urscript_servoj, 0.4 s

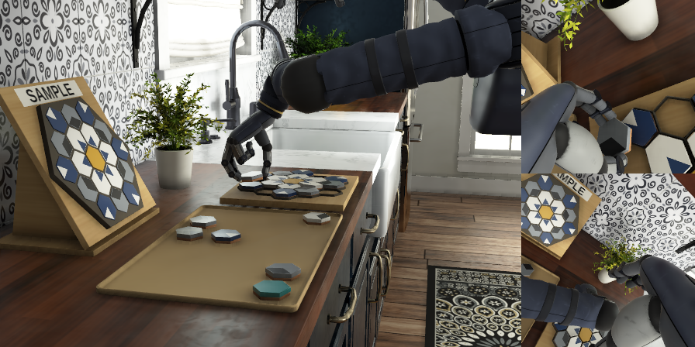R joints 127 14 -84 101 91 -96 87, 440 35 1329, 0 0 -100, 100 0 0, 96, tips 15 -12 123, 21 106 124, 4 106 125, -13 107 122, -28 104 102. L joints 75 8 -86 81 46 -89 90, 577 -33 975, -13 -4 -99, -95 -28 14, 41, tips 15 -18 124, 24 -74 125, 6 -75 125, -10 -43 56, -22 -42 51. Torso joints 777. Camera 148 1341 1283, 28 -94 -21, -96 -28 0
servoj([2.2191, 0.2489, -1.4581, 1.7677, 1.5961, -1.6813, 1.5206]) # right
rq_move(0) # right
set_thumb([0.015, -0.012, 0.123]) # right
set_index([0.021, 0.106, 0.124]) # right
set_middle([0.004, 0.106, 0.125]) # right
set_ring([-0.013, 0.107, 0.122]) # right
set_little([-0.028, 0.104, 0.102]) # right
servoj([1.3033, 0.1360, -1.5030, 1.4136, 0.7942, -1.5526, 1.5661]) # left
rq_move(145) # left
set_thumb([0.015, -0.018, 0.124]) # left
set_index([0.024, -0.074, 0.125]) # left
set_middle([0.006, -0.075, 0.125]) # left
set_ring([-0.010, -0.043, 0.056]) # left
set_little([-0.022, -0.042, 0.051]) # left
set_torso([0.777])

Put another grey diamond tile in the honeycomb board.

servoj([2.2192, 0.2477, -1.4580, 1.7677, 1.5961, -1.6811, 1.5217]) # right
servoj([1.2947, -0.1487, -1.4607, 1.0318, 0.7844, -1.6194, 1.6873]) # left
rq_move(184) # left
set_thumb([0.016, -0.029, 0.123]) # left
set_index([0.023, -0.067, 0.124]) # left
set_middle([0.006, -0.070, 0.124]) # left
set_ring([-0.010, -0.042, 0.056]) # left
set_little([-0.021, -0.041, 0.051]) # left
